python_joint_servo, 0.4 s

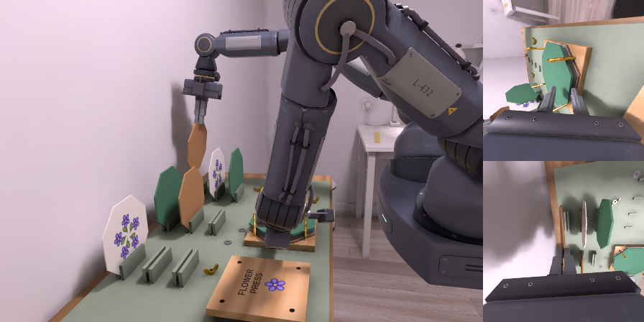R joints -1 57 4 33 -15 81 -88, 693 -213 1082, 16 15 -98, -99 0 -16, 3. L joints 21 49 7 119 66 31 -78, 406 79 885, 15 -79 -60, 1 60 -80, 30. Torso joints 573. Base. Camera 299 776 1252, 25 -93 -28, -97 -24 -5
right.servo_j([-0.011, 0.994, 0.072, 0.582, -0.268, 1.417, -1.544])
right.gripper.move(0.003)
left.servo_j([0.375, 0.850, 0.124, 2.071, 1.159, 0.548, -1.360])
left.gripper.move(0.030)
torso.move(0.573)
base.move(0.000, 0.000, 0.000)

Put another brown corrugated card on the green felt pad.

right.servo_j([-0.026, 0.808, 0.092, 0.691, -0.210, 1.553, -1.439])
right.gripper.move(0.000)
left.servo_j([0.198, 0.685, -0.026, 1.992, 0.834, 0.684, -1.146])
